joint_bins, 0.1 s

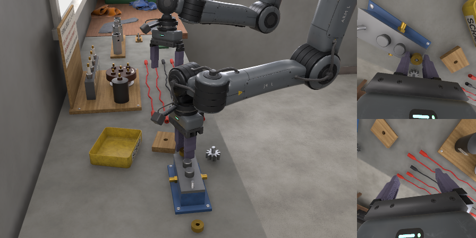R joints 10 -6 -25 95 25 -103 128, 459 -46 1030, 2 15 -99, 80 -60 -7, 94. L joints 1 -4 24 93 -69 -94 -103, 390 290 925, 0 0 -100, 52 -86 0, 35. Torso joints 726. Base. Camera 385 1055 1465, 3 -87 -50, -100 -3 0

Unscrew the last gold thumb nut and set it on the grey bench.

128 128 128 128 128 128 128 255 127 127 128 129 130 128 88 56 128 128 128 128
